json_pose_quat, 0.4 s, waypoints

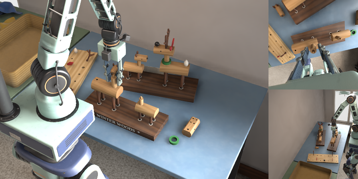R 341 -30 201, -1 0 -100, 1 -100 0, 42. Base. Camera -602 -708 1208, 63 38 -68, 51 -86 -2
{"arm": {"position": [0.341, -0.030, 0.201], "rotation": [0.001, 1.000, 0.007, -0.004], "gripper": 0.042}, "base": [0.000, 0.000, 0.000]}

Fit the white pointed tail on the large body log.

{"arm": {"position": [0.352, -0.011, 0.258], "gripper": 0.038}}
